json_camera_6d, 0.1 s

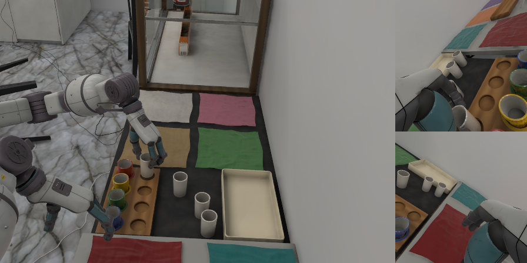R -287 232 920, -5 81 58, 100 6 1, 119, tips 21 -14 152, 30 130 154, 6 130 155. L -172 93 1283, -5 81 58, -81 -38 46, 38, tips 21 -28 153, 30 -86 155, 6 -86 155. Base. Camera 927, 5 -81 -58
{"right": {"position": [-0.287, 0.232, 0.920], "rotation": [0.028, -0.583, 0.812, 0.998, 0.058, 0.007], "gripper": 0.119, "thumb": [0.021, -0.014, 0.152], "index": [0.030, 0.130, 0.154], "middle": [0.006, 0.130, 0.155]}, "left": {"position": [-0.172, 0.093, 1.283], "rotation": [-0.589, 0.444, -0.675, -0.806, -0.376, 0.456], "gripper": 0.038, "thumb": [0.021, -0.028, 0.153], "index": [0.030, -0.086, 0.155], "middle": [0.006, -0.086, 0.155]}, "base": [0.000, 0.000, 0.000]}

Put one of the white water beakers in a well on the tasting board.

{"right": {"position": [-0.287, 0.232, 0.920], "rotation": [0.028, -0.583, 0.812, 0.998, 0.058, 0.007], "gripper": 0.119, "thumb": [0.021, -0.014, 0.152], "index": [0.030, 0.130, 0.154], "middle": [0.006, 0.130, 0.155]}, "left": {"position": [-0.172, 0.095, 1.283], "rotation": [-0.589, 0.444, -0.675, -0.806, -0.376, 0.456], "gripper": 0.023, "thumb": [0.022, -0.037, 0.151], "index": [0.030, -0.080, 0.153], "middle": [0.006, -0.082, 0.154]}, "base": [0.000, 0.000, 0.000]}
